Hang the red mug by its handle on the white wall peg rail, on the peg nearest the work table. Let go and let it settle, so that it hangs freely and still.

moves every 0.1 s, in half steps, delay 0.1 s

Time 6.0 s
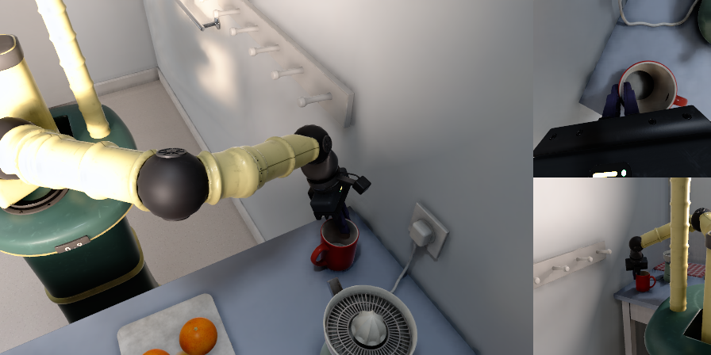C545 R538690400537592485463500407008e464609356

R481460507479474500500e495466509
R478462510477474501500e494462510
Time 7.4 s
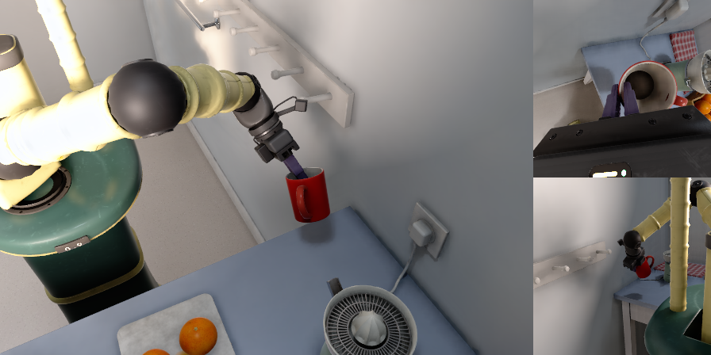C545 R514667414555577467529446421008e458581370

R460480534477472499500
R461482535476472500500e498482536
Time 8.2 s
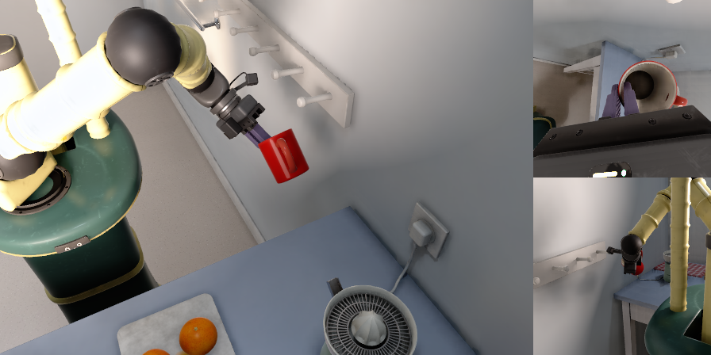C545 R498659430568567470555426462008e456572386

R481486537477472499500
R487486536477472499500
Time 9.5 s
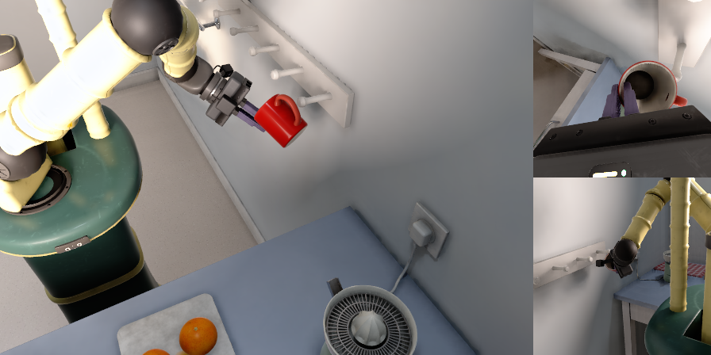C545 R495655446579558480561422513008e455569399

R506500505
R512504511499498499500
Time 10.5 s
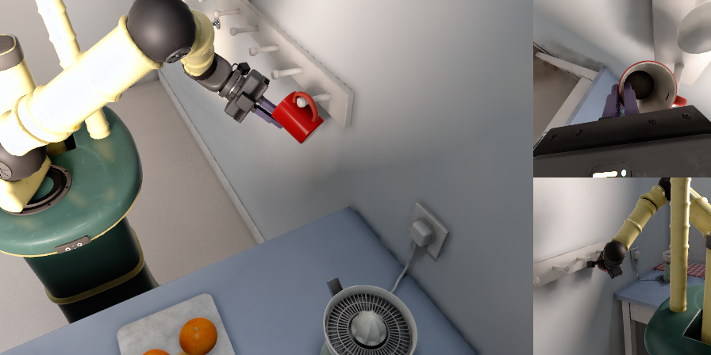C545 R506658452579558480561422514008e459574402

R517506507
R513508503
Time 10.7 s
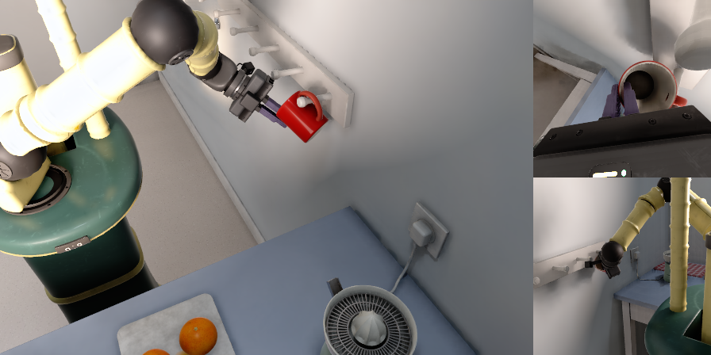C545 R508658453579558480561422514008e460575403

R507506501
R503502500
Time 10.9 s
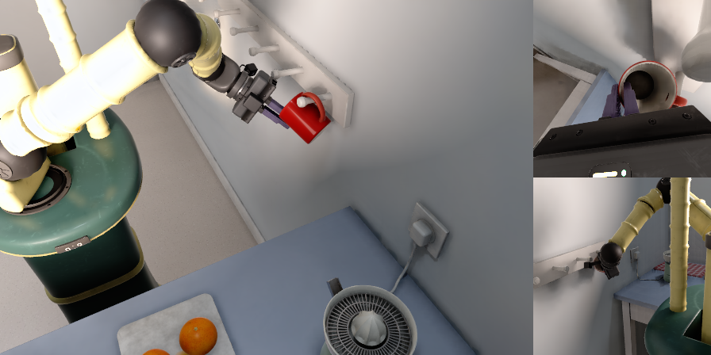C545 R510659453579558480561422514008e461576403

hold
R499500499
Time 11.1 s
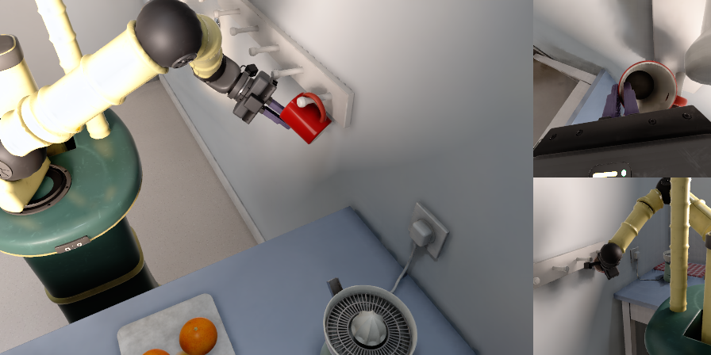C545 R510660453579558480560422514008e461577404

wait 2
R500502500501502501536
hold
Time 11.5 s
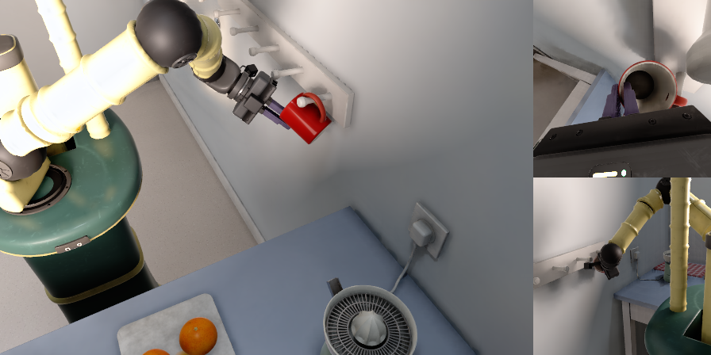C545 R510660453579558480560422514008e461577404

R500500500
hold
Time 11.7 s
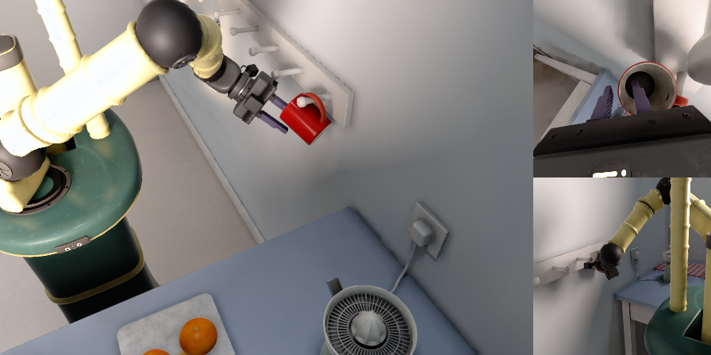C545 R510660453579558480561422513043e461577404

R496496502
R492494503
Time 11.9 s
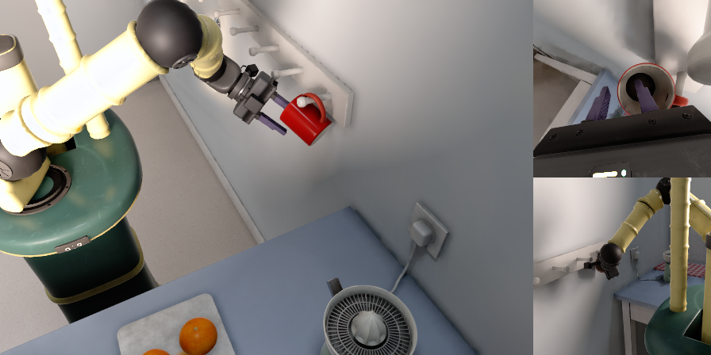C545 R510660453579558480561422513044e461577404

R481486507
R467476513
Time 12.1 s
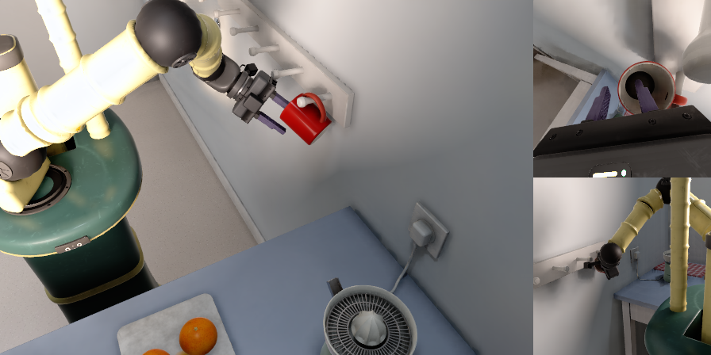C545 R509659454579558480561422513044e461576404

R451470516499496499500e483476507
R440468516500488500500
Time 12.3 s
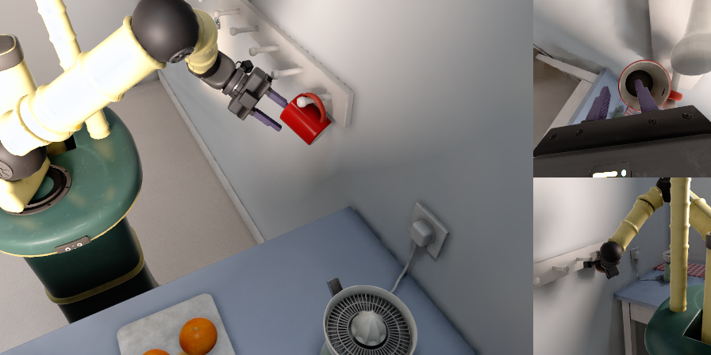C545 R506657455579558480561422513044e459574405

R437472505500484500500
R439482494500482500500
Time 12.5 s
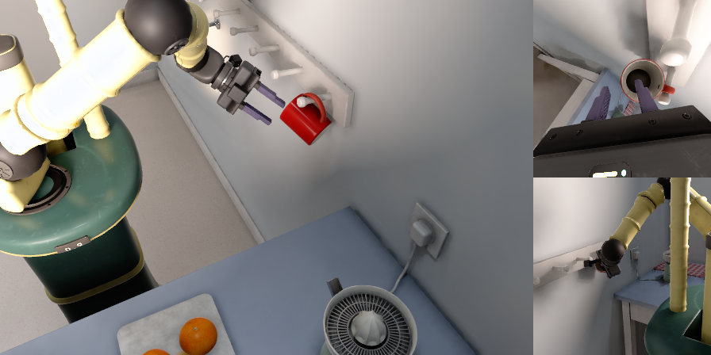C545 R499654457580558483560422516044e457571405

R448490489500486500500
R465496491500494500500
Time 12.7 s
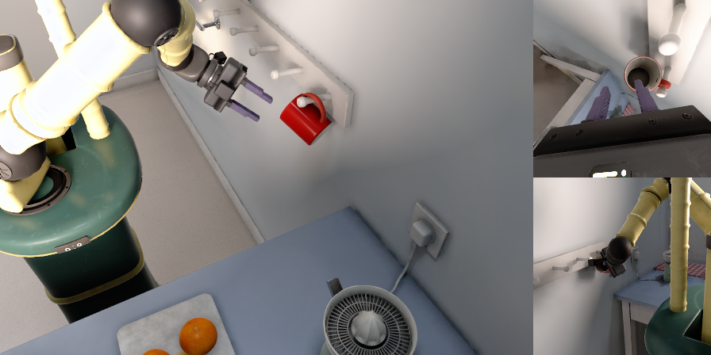C545 R492651456581558489559422520044e454567403

R481498494
hold
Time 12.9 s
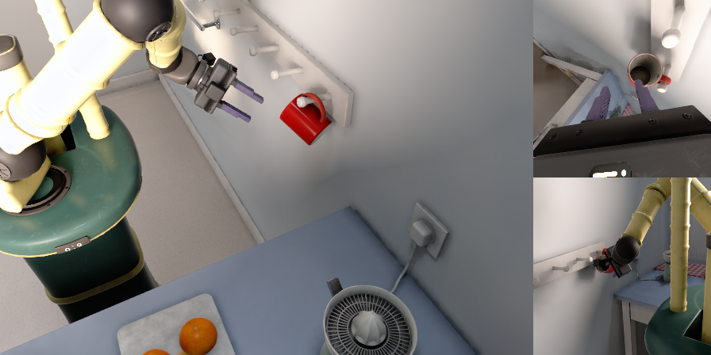C545 R488651455581558491558422522044e452565403

hold
hold
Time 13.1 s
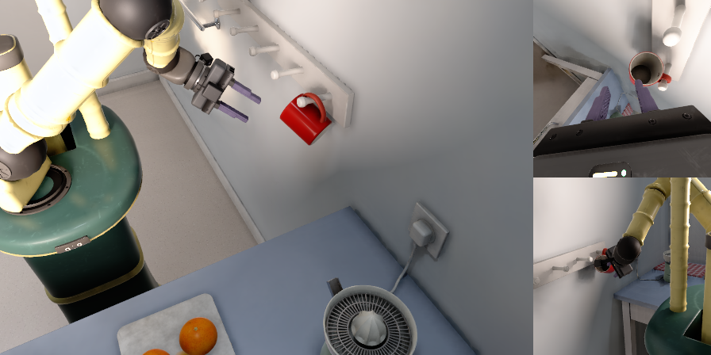C545 R487651455581558491558422522044e452565403

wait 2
R499502501
hold
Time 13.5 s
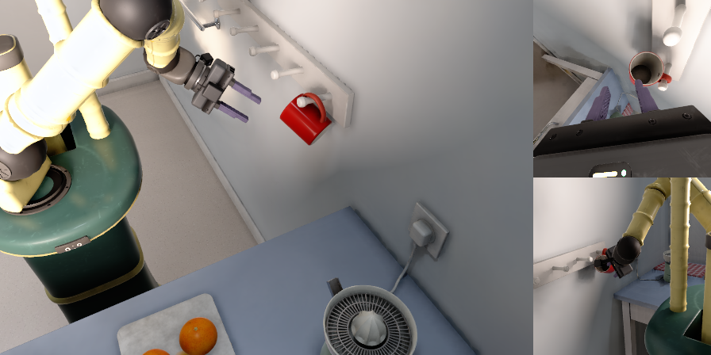C545 R487651455581558491558422522044e452565403

hold
hold
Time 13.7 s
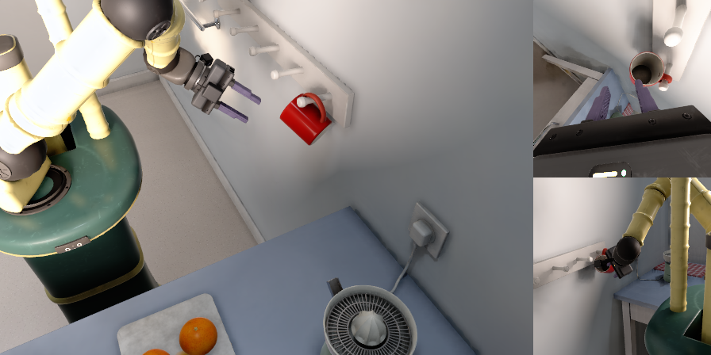C545 R487651455581558491558422521044e452565403

hold
hold
